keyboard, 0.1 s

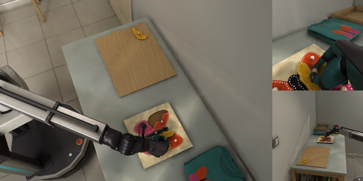R 103 994 241, 37 76 53, 82 1 -58, 0, tips 15 36 122, 17 59 122, 7 34 78, -8 30 71, -18 31 64. Camera 1037, -3 89 45, 100 3 0

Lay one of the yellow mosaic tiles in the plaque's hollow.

-
